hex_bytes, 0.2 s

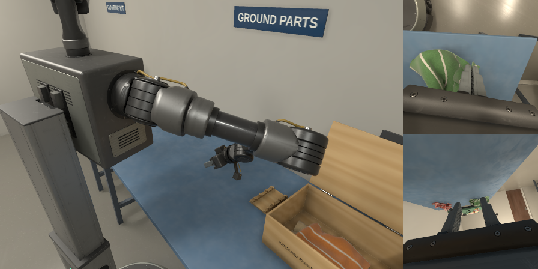R 30 614 843, -55 64 54, -71 -1 -71, 38. L -626 734 1340, 0 100 0, -46 0 89, 2. Base. Camera 803, -1 49 87, 100 1 0

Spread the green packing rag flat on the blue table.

800800800800800800A847227626548067FD8CFFFF800800800
